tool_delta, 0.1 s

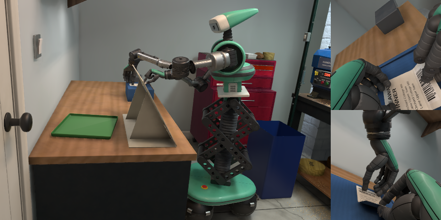R -106 361 1839, -70 71 -8, -71 -70 11, 0, tips 15 37 124, 17 49 125, 7 44 66, -10 42 59, -22 41 54. L -189 369 1826, 0 100 0, 35 0 -94, 29, tips 13 -24 124, 21 -69 125, 4 -69 125, -12 -70 122, -28 -72 109. Base. Camera 1303, 2 28 96, 100 -8 0

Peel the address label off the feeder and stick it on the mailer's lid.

R501499501518497498500t500501500i500499500m500500501r500500501l500500500 L509503509499501500501t502500500i500500500m500498501l500500500 B500500500
